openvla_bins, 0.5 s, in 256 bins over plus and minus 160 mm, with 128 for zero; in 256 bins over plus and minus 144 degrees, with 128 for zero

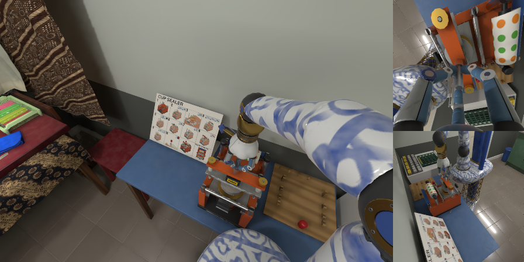R 145 118 601, 0 69 72, 97 -16 15, 9, tips 0 -12 146, 11 7 146, -11 6 146. Base. Camera 1605, 0 -69 -72

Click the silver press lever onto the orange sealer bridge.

129 100 99 128 128 128 46 128 117 129 136 132 129 119 133 129 128 128 128
